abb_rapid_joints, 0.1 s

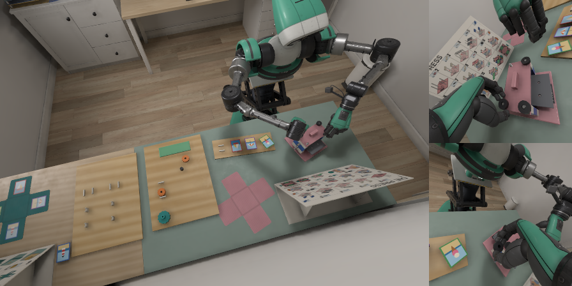R joints 107 35 -76 70 127 -107 -84, 517 -134 154, 0 0 -100, -66 75 1, 17, tips 15 30 124, 24 62 125, 6 63 125, -11 43 56, -22 42 51. L joints 121 46 -97 107 89 -60 27, 542 64 122, 0 1 -100, -79 61 1, 28, tips 16 -25 125, 24 -68 125, 7 -68 125, -10 -41 62, -22 -40 56. Torso joints 174. Base. Camera 888 -566 1021, -43 8 -90, 25 97 -4
T_ROB_R: MoveAbsJ [107.5,34.6,-76.5,70.2,127.4,-106.7,-84.0], vmax, fine, tool0;
T_ROB_R: g_MoveTo 17.3;
T_ROB_R: Set_thumb [15.4,30.5,123.9];
T_ROB_R: Set_index [24.1,62.3,124.9];
T_ROB_R: Set_middle [6.4,63.2,124.6];
T_ROB_R: Set_ring [-10.5,42.7,56.0];
T_ROB_R: Set_little [-22.1,41.8,51.2];
T_ROB_L: MoveAbsJ [121.4,45.9,-96.7,107.0,88.8,-59.5,26.9], vmax, fine, tool0;
T_ROB_L: g_MoveTo 28.4;
T_ROB_L: Set_thumb [15.6,-25.0,124.6];
T_ROB_L: Set_index [24.2,-68.4,125.3];
T_ROB_L: Set_middle [6.8,-68.4,125.3];
T_ROB_L: Set_ring [-10.0,-40.9,62.1];
T_ROB_L: Set_little [-22.1,-40.2,55.7];
Set_torso [173.8];
Set_base [0.0,0.0,0.0];

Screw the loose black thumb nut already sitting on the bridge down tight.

T_ROB_R: MoveAbsJ [107.7,34.6,-76.3,70.2,127.5,-106.9,-83.8], vmax, fine, tool0;
T_ROB_R: g_MoveTo 1.8;
T_ROB_R: Set_thumb [17.3,47.6,118.7];
T_ROB_R: Set_index [22.6,54.7,122.4];
T_ROB_R: Set_middle [6.0,54.6,121.0];
T_ROB_R: Set_ring [-10.8,43.0,55.9];
T_ROB_R: Set_little [-21.5,41.3,52.0];
T_ROB_L: MoveAbsJ [127.3,40.8,-101.3,110.3,77.3,-69.2,62.1], vmax, fine, tool0;
T_ROB_L: Set_thumb [14.9,-25.2,124.4];
T_ROB_L: Set_index [24.2,-67.7,125.2];
T_ROB_L: Set_middle [6.8,-68.5,125.2];
T_ROB_L: Set_ring [-10.0,-40.9,63.2];
T_ROB_L: Set_little [-21.1,-39.2,58.7];
Set_torso [172.1];
Set_base [0.0,0.1,0.0];
